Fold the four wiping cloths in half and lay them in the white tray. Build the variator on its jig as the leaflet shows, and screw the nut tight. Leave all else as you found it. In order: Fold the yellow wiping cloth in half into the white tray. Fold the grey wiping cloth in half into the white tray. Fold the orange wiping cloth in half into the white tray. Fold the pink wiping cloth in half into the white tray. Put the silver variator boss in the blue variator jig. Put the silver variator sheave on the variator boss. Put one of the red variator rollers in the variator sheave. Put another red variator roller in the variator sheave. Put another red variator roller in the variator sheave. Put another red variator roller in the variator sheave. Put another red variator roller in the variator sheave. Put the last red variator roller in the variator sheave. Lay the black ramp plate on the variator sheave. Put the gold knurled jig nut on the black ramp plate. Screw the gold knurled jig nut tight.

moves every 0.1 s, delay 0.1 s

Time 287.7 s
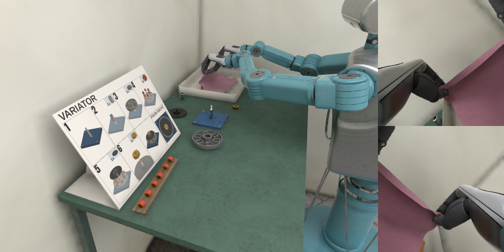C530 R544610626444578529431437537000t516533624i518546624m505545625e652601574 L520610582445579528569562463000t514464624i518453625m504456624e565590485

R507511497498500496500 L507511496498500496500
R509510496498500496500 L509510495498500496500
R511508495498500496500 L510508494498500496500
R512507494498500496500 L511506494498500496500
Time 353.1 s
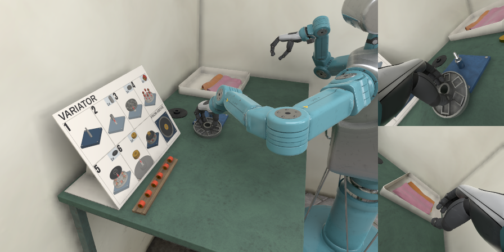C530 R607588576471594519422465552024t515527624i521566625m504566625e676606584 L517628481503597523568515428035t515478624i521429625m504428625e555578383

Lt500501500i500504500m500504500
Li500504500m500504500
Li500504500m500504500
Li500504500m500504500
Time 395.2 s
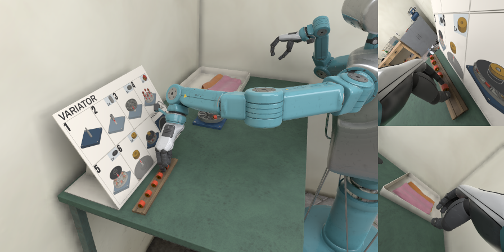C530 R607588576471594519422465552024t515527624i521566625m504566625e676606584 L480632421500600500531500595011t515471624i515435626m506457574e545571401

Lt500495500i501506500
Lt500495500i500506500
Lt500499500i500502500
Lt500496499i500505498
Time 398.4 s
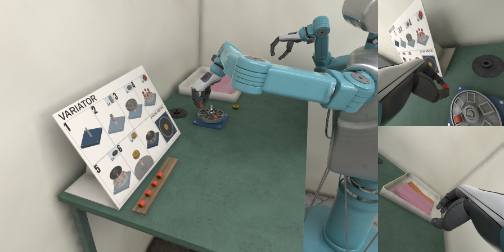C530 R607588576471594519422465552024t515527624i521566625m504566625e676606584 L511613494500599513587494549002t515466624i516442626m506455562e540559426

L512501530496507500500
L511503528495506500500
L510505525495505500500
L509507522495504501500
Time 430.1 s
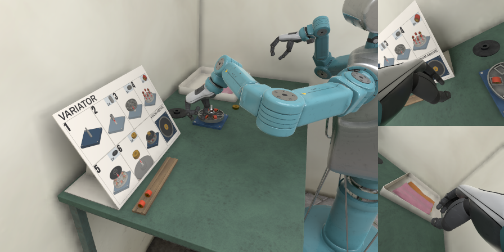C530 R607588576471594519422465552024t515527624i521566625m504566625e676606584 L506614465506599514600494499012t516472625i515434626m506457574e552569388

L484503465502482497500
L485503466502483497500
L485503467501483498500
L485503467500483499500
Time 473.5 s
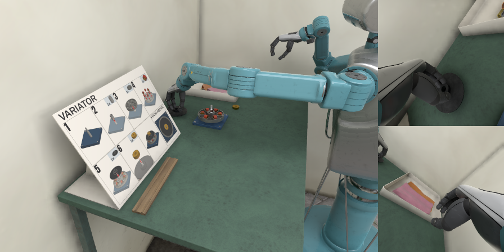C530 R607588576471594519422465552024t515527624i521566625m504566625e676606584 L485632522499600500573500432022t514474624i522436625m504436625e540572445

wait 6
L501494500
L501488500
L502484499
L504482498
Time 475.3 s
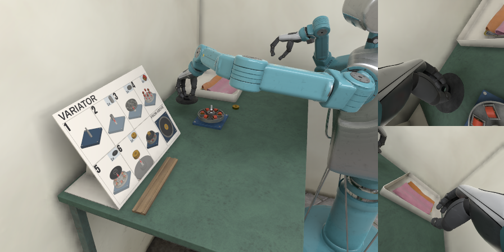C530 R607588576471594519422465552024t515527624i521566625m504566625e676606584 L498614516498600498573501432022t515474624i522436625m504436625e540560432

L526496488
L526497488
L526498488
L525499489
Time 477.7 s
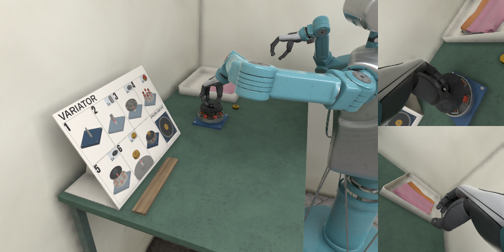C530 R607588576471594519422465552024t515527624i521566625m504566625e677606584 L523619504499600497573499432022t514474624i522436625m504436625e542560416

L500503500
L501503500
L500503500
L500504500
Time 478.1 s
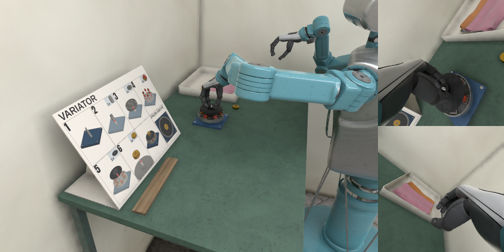C530 R607588576471594519422465552024t515527624i521566625m504566625e677606584 L523620504499600497573499432022t515474624i522436625m504436625e541560416

L500503500
L500503500
L500502500
L500502500
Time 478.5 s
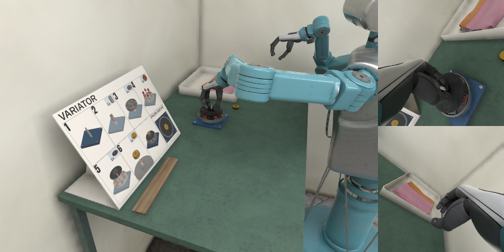C530 R607588576471594519422465552024t515527624i521566625m504566625e677606584 L523622504499600497573499432022t515474624i522436625m504436625e541561416

L500502500
L500503500
L500502500t503484496i499508498
L500499500
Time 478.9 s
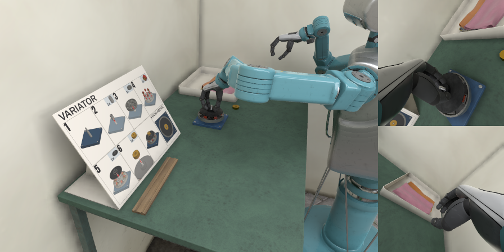C530 R607588576471594519422465552024t515527624i521566625m504566625e677606584 L523623504499600497573499432022t514474624i522437625m504436625e541562416

hold
hold
hold
hold
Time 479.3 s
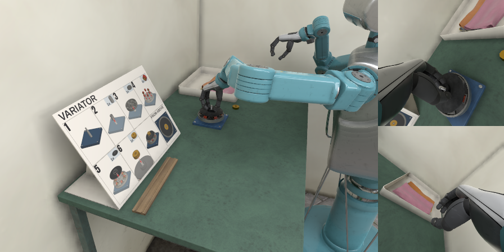C530 R607588576471594519422465552024t515527624i521566625m504566625e677606584 L523623504499600497573499432022t516474624i521436625m504436625e541562417

hold
L500500500t500487496i499507498m501505498
Lt500494499i500503499m500502499
Lt500501500i500499500m500499500
Lt500501500
Lt500502500i500498500m500498500
Lt500502500i500498500m500498500
Lt500504500i500495500m500495500
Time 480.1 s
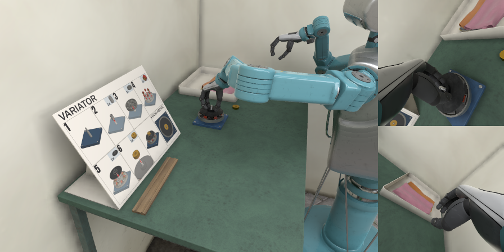C530 R607588576471594519422465552024t515527624i521566625m504566625e677606584 L523623505499600497573499432027t516476625i521434625m504434625e541562416

Lt500507500i500492500m500490500
Lt500505500i500492500m500492500
hold
hold
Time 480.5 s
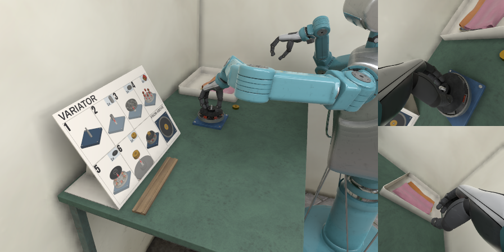C530 R607588576471594519422465552024t515527624i521566625m504566625e677606584 L523623504499600497573499432041t516482625i521426625m504426626e541562417

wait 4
L500497500
L500493500
L500486500501500499500
L500481500503500499500
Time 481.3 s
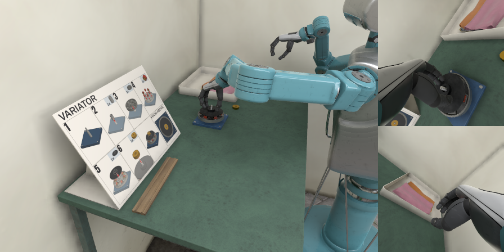C530 R607588576471594519422465552024t515527624i521566625m504566625e677606584 L523621504498600497573499432042t516482625i521425625m504425626e541561416

L502482502503499499500
L507487506
L516493515
L525496524
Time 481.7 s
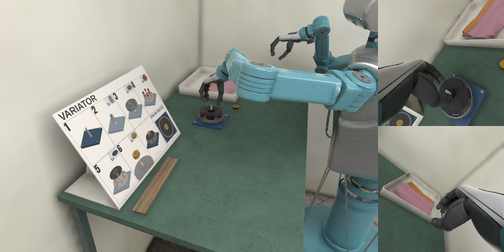C530 R607588576471594519422465552024t515527624i521566625m504566625e677606584 L524614506500600500574500433042t516482625i521425625m504425626e542559416

L530500529e498490532
L531503529
L531506528
L532510528
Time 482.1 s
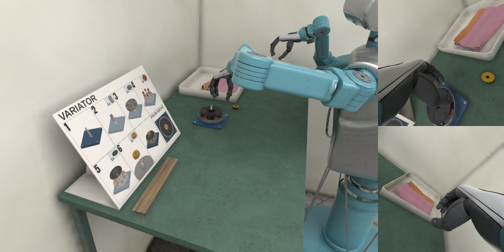C530 R607588576471594519422465552024t515527624i521566625m504566625e677606584 L536614517500600500574500433042t516482625i521425625m504425626e541556428

L529512526e502500534
L526513523e503500530
L521515519
L517517516
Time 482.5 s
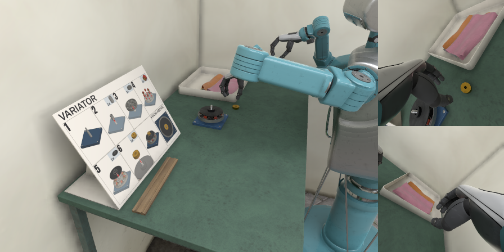C530 R607588576471594519422465552024t515527624i521566625m504566625e677606584 L548619527500600500574500433042t516482625i521425625m504425626e542556442

L511516511
L506513506
L502508502
hold
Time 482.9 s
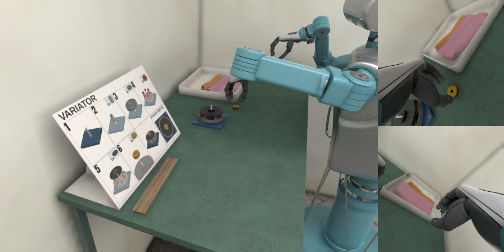C530 R607588576471594519422465552024t515527624i521566625m504566625e677606584 L554625532500600500574500433042t516482625i521425625m504425626e543559450

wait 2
Li500499501
Lt499505501i499493502m501508496
Lt499515501i497483501m501522482
Lt499524500i495475499m502530462
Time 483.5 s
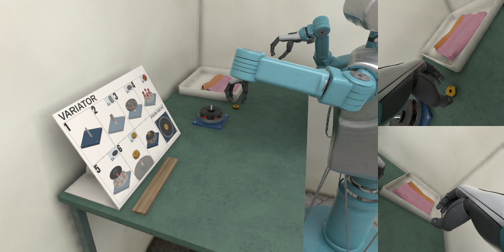C530 R607588576471594519422465552024t515527624i521566625m504566625e677606584 L554626532500600500574500432045t515485625i521420627m504429623e543560450

Lt500525498i495477497m502521461
Lm501510471
Lm501502484
Lm500501491
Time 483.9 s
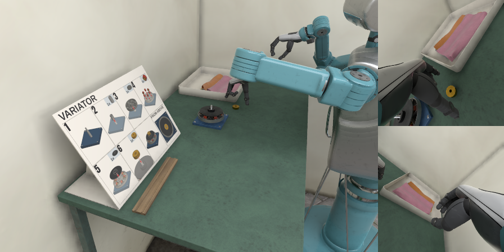C530 R607588576471594519422465552024t515527624i521566625m504566625e677606584 L554626532500600500574500432070t515510624i515395624m506456581e543560450

hold
hold
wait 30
Lt500492501i500503501
L500502500500497500500t500487501i500509501
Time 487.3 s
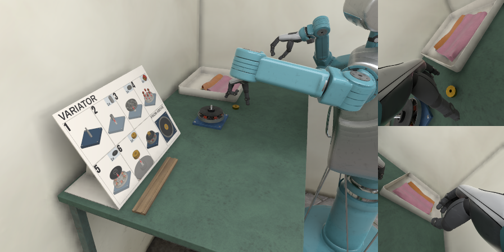C530 R607588576471594519422465552024t515527624i521566625m504566625e677606584 L554626532500600500574500432071t515512623i515395624m506456574e543560450

L500504501500494500500t500485501i500512501
L500505501500494500500t500487500i500512500
L500504500500494500500t500487500i500511500
L499504500500494500500t500486500i500512500
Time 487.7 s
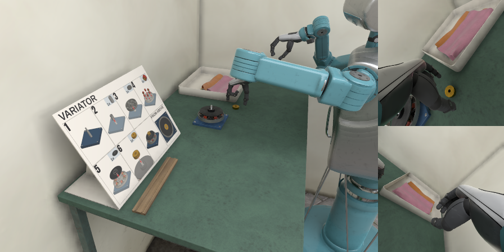C530 R607588576471594519422465552024t515527624i521566625m504566625e677606584 L554628533500600500579500438047t515495624i515409625m506456574e544561452

L499504500500495500500t500492500i500513500
L500504500500495500500t500495500i500511500
L500504500500496500500t500497500i500505500
L500504501500497500500i500503500
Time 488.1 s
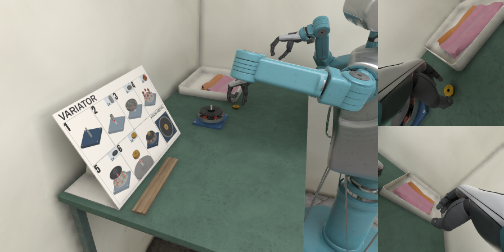C530 R607588576471594519422465552024t515527624i521566625m504566625e677606584 L554629533500600500583500445030t515485624i515423625m506457574e544562454

L500504500500497500500t500497500e502498505
L500504500500497500500t500499500i500503500
L500503500500497500500t501494499i501509499m500500498
L500504500t500498500i500503500m500500501
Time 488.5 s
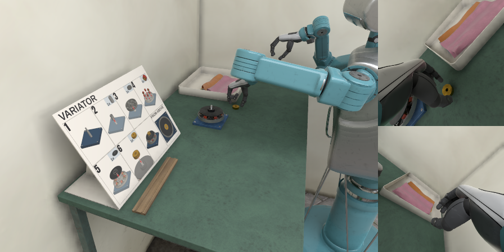C530 R607588576471594519422465552024t515527624i521566625m504566625e677606584 L554631533500600500586500448026t515482624i515426625m506457574e545562455

L500504500500499500500t500500501i499498500m500500501
L500503500500499500500t500502500i499495500
L500503500500499500500t500501500
L500503500500499500500i500499500
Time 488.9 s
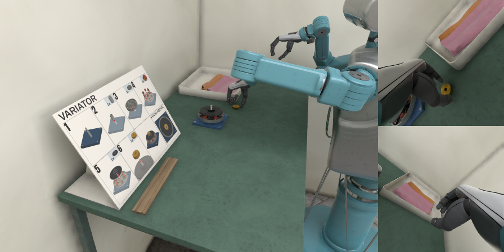C530 R607588576471594519422465552024t515527624i521566625m504566625e677606584 L554632533500600500587500450024t515481624i515426625m506457574e545563456

L500503500
L500503500
L500503500
L500503500
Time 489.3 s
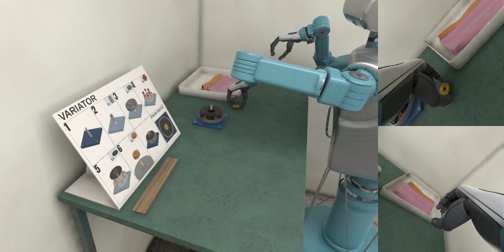C530 R607588576471594519422465552024t515527624i521566625m504566625e677606584 L554634533500600500587500451025t515481624i515425625m506457574e545564457

L500502500
L500502500
hold
L500501500
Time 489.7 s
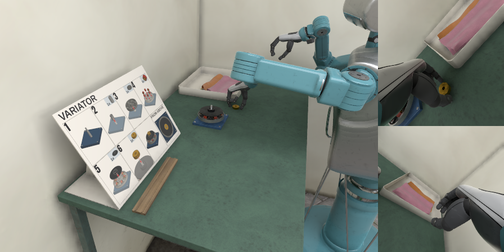C530 R607588576471594519422465552024t515527624i521566625m504566625e677606584 L554635533500600500587500451025t515481624i515425625m506457574e545564457

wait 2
Lt500499500
Lt500495500i500505500
hold
Lt500495500i500505500
Lt500496500i500505500
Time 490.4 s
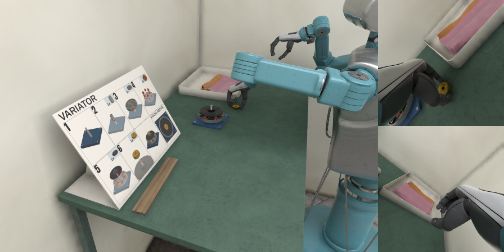C530 R607588576471594519422465552024t515527624i521566625m504566625e677606584 L554635533500600500587500451020t515478624i515428625m506457574e545564457

Lt500501500i500505500
Li500505500
Lt500498499i500502499
Lt501492498i501506498m500500498
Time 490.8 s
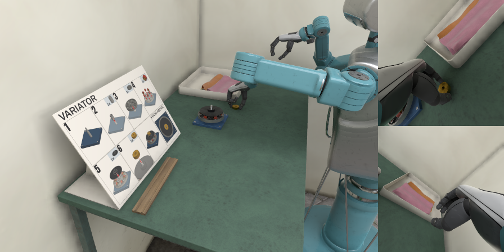C530 R607588576471594519422465552024t515527624i521566625m504566625e677606584 L554635533500600500587500451017t515477624i515432626m506457574e545564457

Lt501486497i501510497m500500497
Li502512497
Lm500500497
Lm500500497
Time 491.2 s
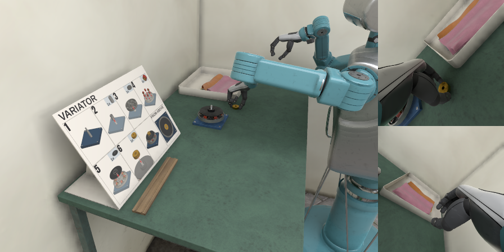C530 R607588576471594519422465552024t515527624i521566625m504566625e677606584 L554635533500600500587500451014t515474624i515433625m506456572e545564457

Lm500500497
Lm500500497
L500497500
L500492500m500500497
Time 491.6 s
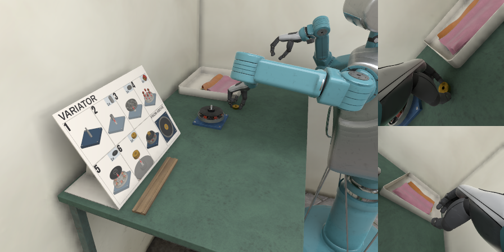C530 R607588576471594519422465552024t515527624i521566625m504566625e677606584 L554635533500600500587500451014t515475624i516434625m506456568e545564457

L499486499
L499482498i501511497m500500497
L496479496
L493475494500499501500
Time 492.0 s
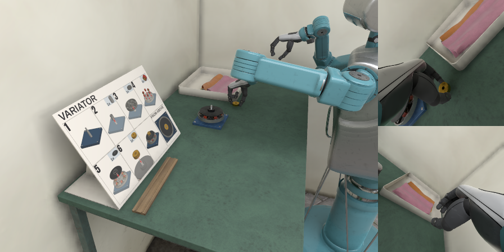C530 R607588576471594519422465552024t515527624i521566625m504566625e677606584 L553630532500600500587500451014t515475624i516434625m506456565e545562455

L489475490m500499498e499485486
L486478486e498486481
L481481480e496490473
L475483476499500499500
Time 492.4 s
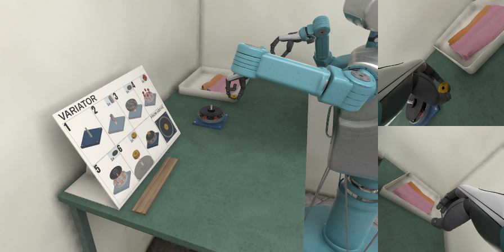C530 R607588576471594519422465552024t515527624i521566625m504566625e677606584 L549620528499600501587501451015t515475624i516434625m506456563e544556449

L472486474
L472490473
L474493475
L475495477e500500472
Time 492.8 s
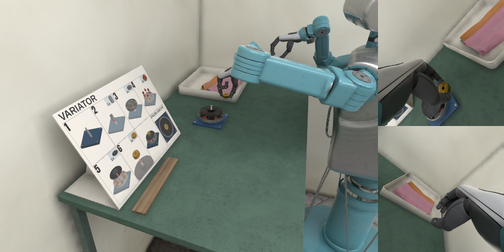C530 R607588576471594519422465552024t515527624i521566625m504566625e677606584 L538614518500600500587500451015t515475624i516434625m506455563e541555434

L477497478
L479498480
L481501483
L484502487
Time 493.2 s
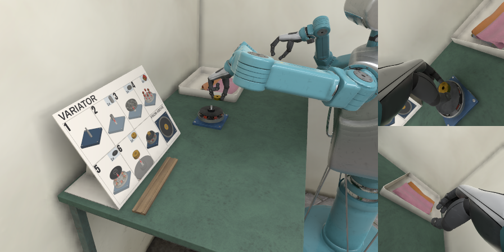C530 R607588576471594519422465552024t515527624i521566625m504566625e678606584 L528612508500600500587500451015t515475624i516434625m506455563e541556423

L489504491
L494506494
L497505497500500501500
hold
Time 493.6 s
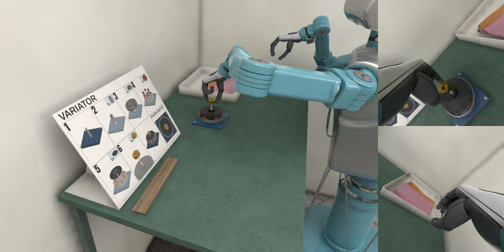C530 R607588576471594519422465552024t515527624i521566625m504566625e678606584 L522614504500600500587500451015t515475624i516434625m506455563e541558419

L500500500
hold
Lt502488497i501511497
hold
L501501500
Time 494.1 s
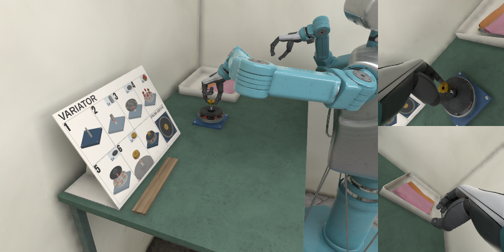C530 R607588576471594519422465552024t515527624i521566625m504566625e678606584 L522614504499600500587500451015t515475624i516434625m506455563e541559418

L501502501
L501503501
L500502500
L500502500
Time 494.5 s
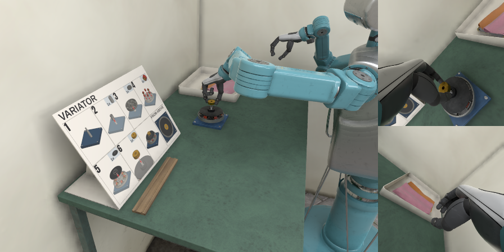C530 R607588576471594519422465552024t515527624i521566625m504566625e678606584 L522615504499600500587500451015t516474624i516434625m506455563e541559419

L500502500
L500502500
L500502500
hold
